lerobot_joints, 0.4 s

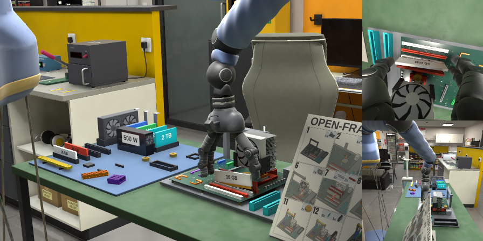R joints 83 81 -116 121 -67 -20 59, 436 -563 79, -6 -9 -99, 36 93 -11, 140, tips 0 -82 177, 15 80 179, -15 81 178. Torso joints 921. Base. Camera -961 -948 577, 91 34 -24, 34 -94 -4
{"j1.pos": 82.6, "j2.pos": 81.1, "j3.pos": -116.2, "j4.pos": 120.5, "j5.pos": -67.3, "j6.pos": -19.8, "j7.pos": 58.7, "grip.pos": 92, "thumb_x.pos": 0.0, "thumb_y.pos": -82.0, "thumb_z.pos": 176.7, "index_x.pos": 15.2, "index_y.pos": 79.7, "index_z.pos": 178.6, "middle_x.pos": -15.2, "middle_y.pos": 81.0, "middle_z.pos": 178.0, "t1.pos": 921.2, "forward.pos": 0.0, "left.pos": 0.0, "turn_left.pos": 0.0}

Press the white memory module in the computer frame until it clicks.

{"j1.pos": 84.1, "j2.pos": 82.0, "j3.pos": -114.5, "j4.pos": 122.3, "j5.pos": -70.6, "j6.pos": -18.6, "j7.pos": 60.0, "grip.pos": 92, "thumb_x.pos": 0.0, "thumb_y.pos": -82.7, "thumb_z.pos": 177.0, "index_x.pos": 15.2, "index_y.pos": 79.6, "index_z.pos": 178.4, "middle_x.pos": -15.2, "middle_y.pos": 80.9, "middle_z.pos": 178.2, "t1.pos": 921.2, "forward.pos": 0.0, "left.pos": 0.0, "turn_left.pos": 0.0}
